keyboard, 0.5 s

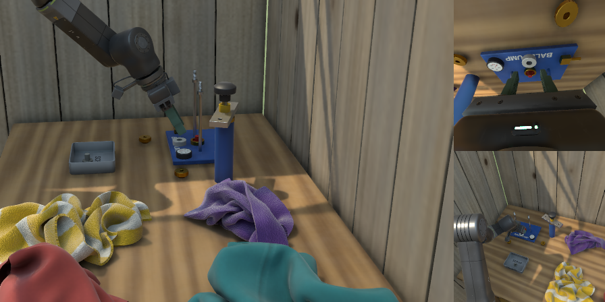R -107 512 1465, 47 88 8, -17 0 99, 46. Base. Camera 575, 1 37 93, 100 -2 0

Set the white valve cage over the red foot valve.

> a2 f24
